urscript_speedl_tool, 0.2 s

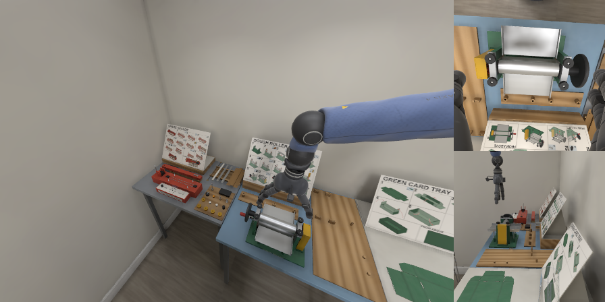R 226 529 383, 1 100 1, -91 1 41, 152, tips 0 -97 174, 15 95 175, -15 95 175. Base. Camera 831, 0 56 83, 100 0 0

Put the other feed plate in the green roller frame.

speedl(in_tool([-0.030, -0.001, -0.047, 0.00, 0.00, 0.00]), a=5)
rq_move(0)
set_thumb([0.000, 0.000, 0.000])
set_index([0.000, 0.000, 0.000])
set_middle([0.000, 0.000, 0.000])
set_base([0.000, 0.000, 0.00])
